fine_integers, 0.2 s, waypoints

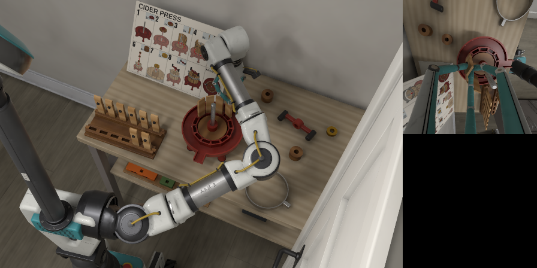R 587 -361 214, -3 1 -100, -79 61 3, 3, tips 0 -11 197, 3 5 198, -4 5 197. Base. Camera -350 -495 1595, 49 12 -87, 23 -97 -1
58695,-36131,21353,13852,-27987,-310,277,0,-1086,19738,275,537,19782,-359,536,19654,0,0,0

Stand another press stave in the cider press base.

58255,-35726,20803,13897,-27938,-348,6788,0,2789,17839,-4181,-2409,16487,3907,-2206,16673,-2,-11,-1
